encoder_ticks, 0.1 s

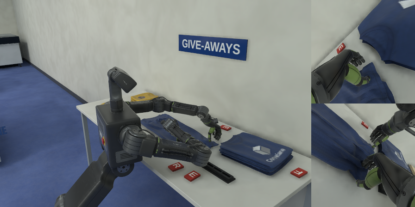R joints 70 17 -84 117 32 -96 84, 426 32 36, 6 1 -100, 99 15 6, 49, tips 15 15 124, 21 79 126, 4 78 125, -13 79 122, -28 81 109. L joints 84 11 -88 60 57 -71 63, 650 44 36, -9 -3 -100, -99 -14 9, 49, tips 15 -15 124, 21 -79 125, 4 -78 125, -13 -79 121, -28 -81 109. Torso joints 330. Base. Camera -242 -1194 828, 35 87 -34, 92 -38 -3
2848,2238,1096,3379,2416,954,3004,49,15,15,124,21,79,126,4,78,125,-13,79,122,-28,81,109,3004,2170,1043,2732,2693,1243,2770,49,15,-15,124,21,-79,125,4,-78,125,-13,-79,121,-28,-81,109,330,0,0,2048

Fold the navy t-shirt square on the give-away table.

2834,2240,1085,3374,2398,966,3006,48,15,15,124,21,79,126,4,79,125,-13,79,122,-28,82,109,2992,2169,1040,2730,2683,1254,2774,48,15,-15,124,21,-78,125,4,-79,125,-12,-79,121,-28,-81,109,330,0,0,2048
